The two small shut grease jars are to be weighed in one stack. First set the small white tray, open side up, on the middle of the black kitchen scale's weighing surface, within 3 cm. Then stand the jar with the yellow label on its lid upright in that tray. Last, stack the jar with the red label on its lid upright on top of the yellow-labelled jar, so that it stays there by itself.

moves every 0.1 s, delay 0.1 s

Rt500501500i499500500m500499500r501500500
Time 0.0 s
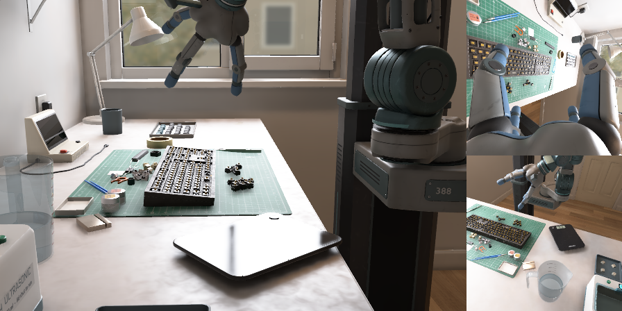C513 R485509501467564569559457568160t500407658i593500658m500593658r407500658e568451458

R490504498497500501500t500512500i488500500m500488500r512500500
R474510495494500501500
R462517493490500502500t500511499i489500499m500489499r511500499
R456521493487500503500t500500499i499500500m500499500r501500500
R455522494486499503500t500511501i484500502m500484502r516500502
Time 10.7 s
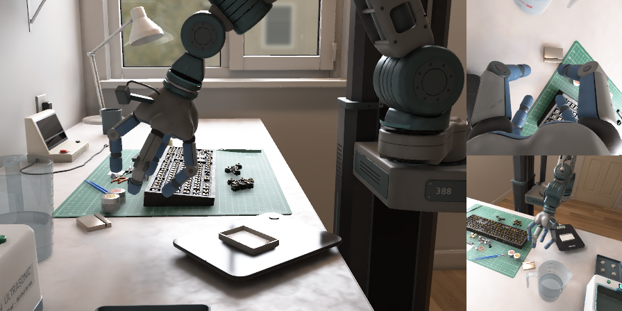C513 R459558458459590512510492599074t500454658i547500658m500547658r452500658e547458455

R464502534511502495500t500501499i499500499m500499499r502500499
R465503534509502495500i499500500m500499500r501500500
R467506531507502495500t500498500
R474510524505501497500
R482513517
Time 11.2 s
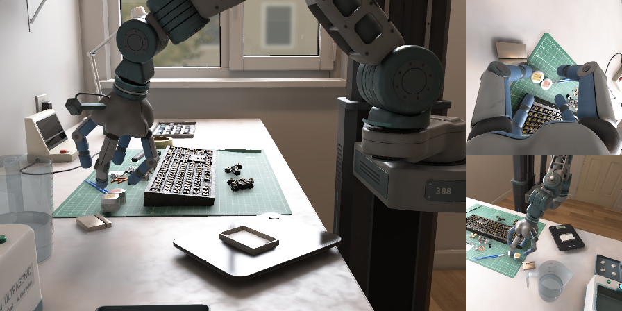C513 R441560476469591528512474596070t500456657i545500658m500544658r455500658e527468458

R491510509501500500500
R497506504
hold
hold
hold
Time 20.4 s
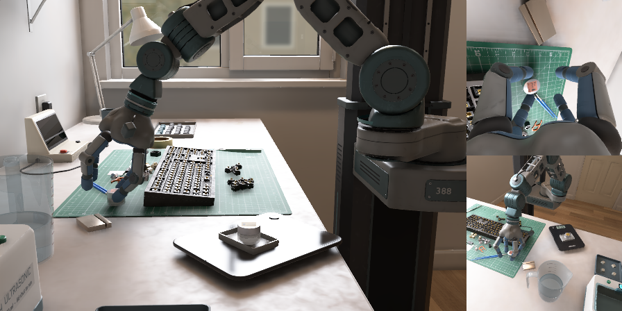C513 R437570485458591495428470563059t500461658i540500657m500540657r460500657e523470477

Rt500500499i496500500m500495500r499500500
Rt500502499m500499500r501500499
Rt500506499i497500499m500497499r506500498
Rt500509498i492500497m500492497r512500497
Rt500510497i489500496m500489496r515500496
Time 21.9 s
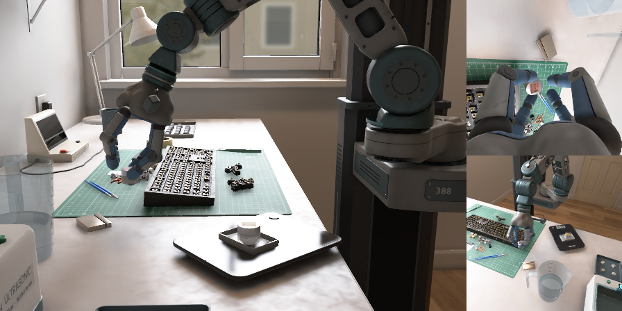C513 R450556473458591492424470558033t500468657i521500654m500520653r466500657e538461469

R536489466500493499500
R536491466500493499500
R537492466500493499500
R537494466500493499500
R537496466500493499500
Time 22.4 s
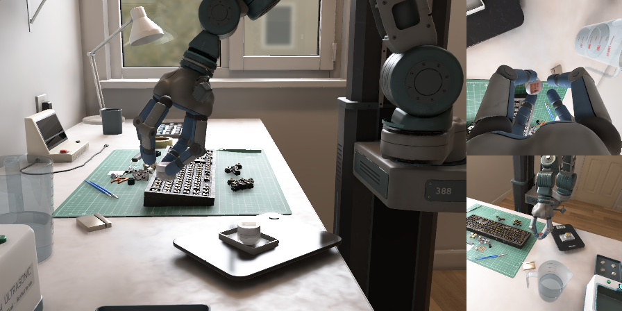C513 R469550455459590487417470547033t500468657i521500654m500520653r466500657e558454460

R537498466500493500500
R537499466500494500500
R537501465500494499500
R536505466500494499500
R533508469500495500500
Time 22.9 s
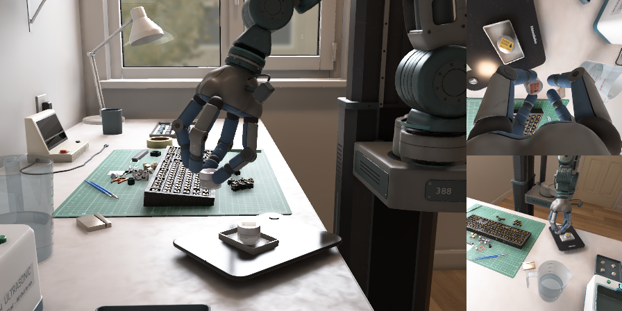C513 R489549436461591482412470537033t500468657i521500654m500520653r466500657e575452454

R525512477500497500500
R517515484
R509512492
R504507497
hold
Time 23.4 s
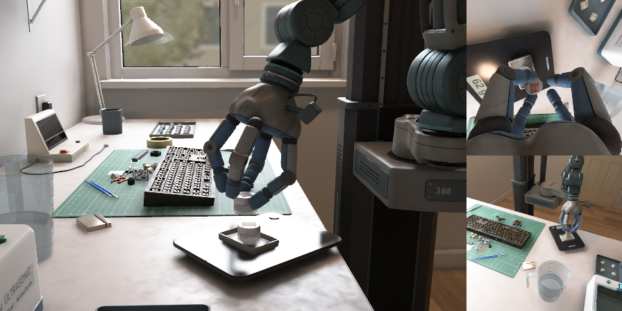C513 R501555425462591481410470533033t500468657i521500654m500520653r466500657e581452451

Rr514501495
Rr514501495
Rr514501495
R500500500t500507498r514501495
R501503499499500500500r514501495
R502507499r514502495
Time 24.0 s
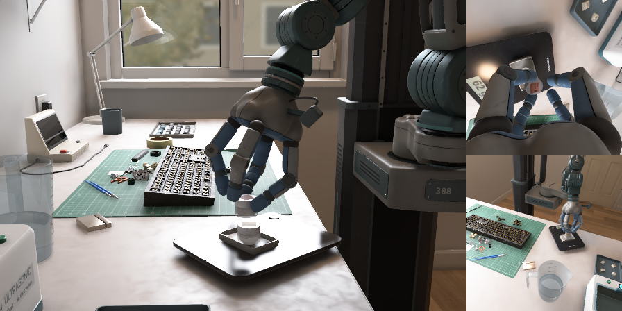C513 R501556424462591480410470533033t500468657i521500654m500520653r466500657e580452451

R502507499r513502495
R501505499t500508497r513502495
R500504500r513502495
R500503500t500506498r510501497
R500502500t500502500r504500499
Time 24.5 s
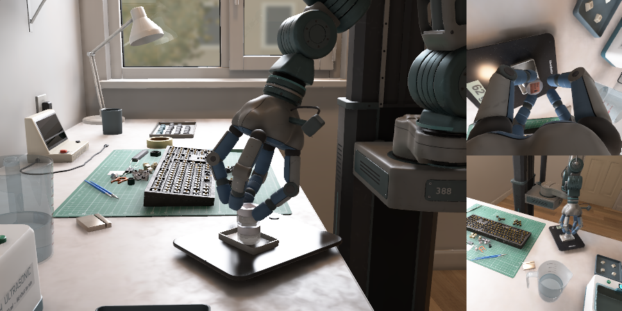C513 R502559424462590480410470533033t500468657i521500654m500520653r466500657e579452451

Rt500499500i501500500m500501500r499500500
Rt500497500i503500500m500503500r497500500
Rt500495500i506500501m500506501r495500500
Rt500487500i518500503m500518503r488500500
Ri519500503m500519503r488500499
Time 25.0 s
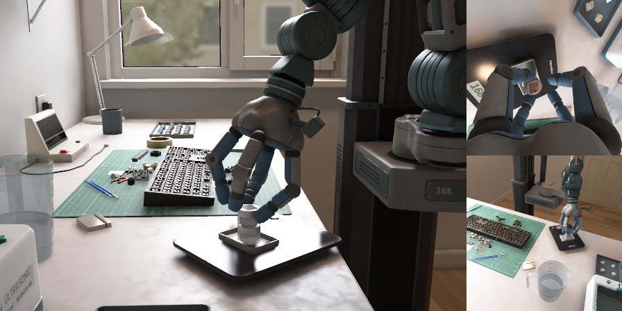C513 R502560424462590480410470533042t500463658i525500654m500524654r462500658e578452451

Rt500494500i516500503m500516503r495500500
Rm500510502
Ri505500501r503500500
Rr502500500
hold
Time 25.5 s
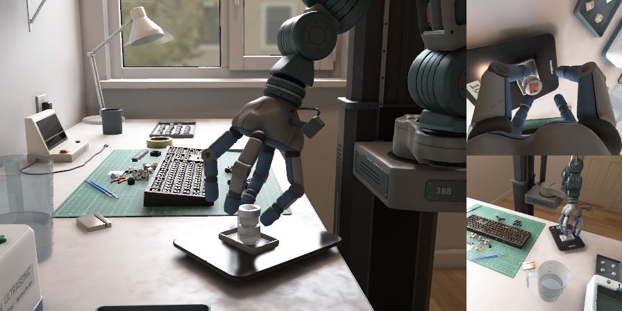C513 R502560424462590480410470533069t500455658i543500657m500543657r455500657e578452451

hold
R500487500t500491500i511500500m500511500r490500500
R500473500
R501462501
R501457501
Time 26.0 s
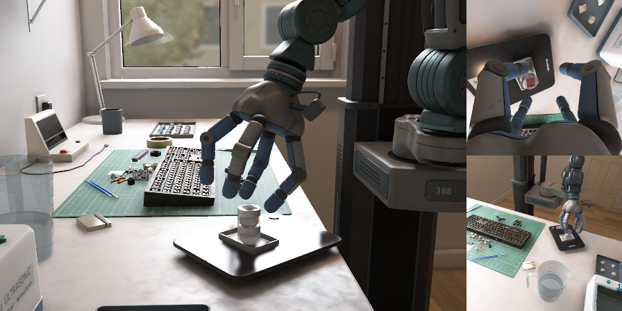C513 R502552424462590480410470533086t500447658i552500658m500552658r448500657e582452451

R502456502t500499500i501500500
R503460502
R503468502
R502477502
R501487502
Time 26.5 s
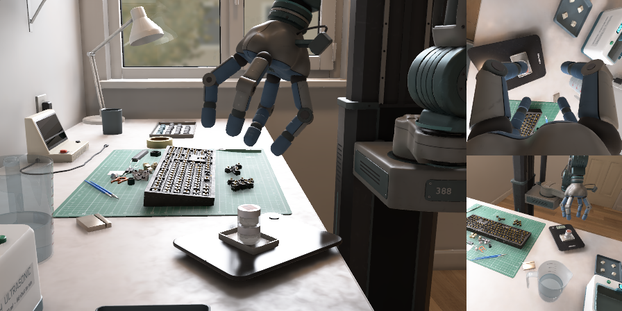C513 R504532425462590480410470533089t500446658i554500658m500554657r446500657e595451454

hold
hold
hold
hold
hold
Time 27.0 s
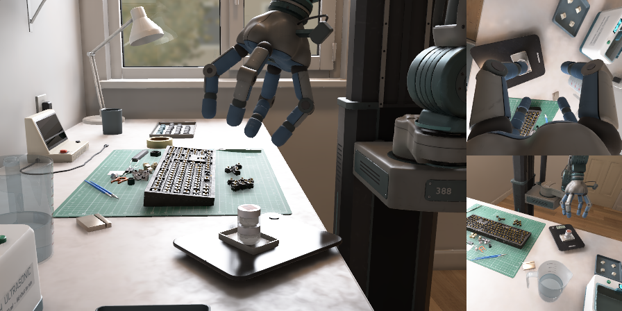C513 R504530425462590480410470533089t500446658i554500658m500554657r446500657e596451454

hold
hold
hold
hold
hold
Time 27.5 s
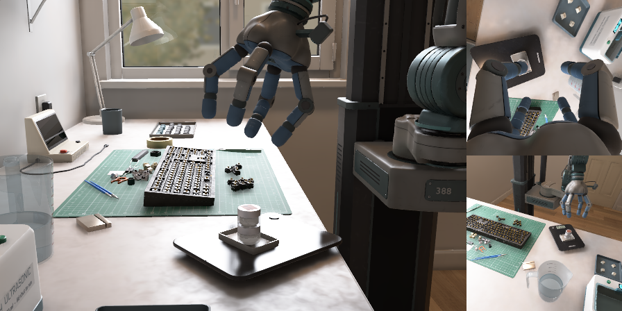C513 R504530425462590480410470533089t500446658i554500658m500554657r446500657e596451454

done
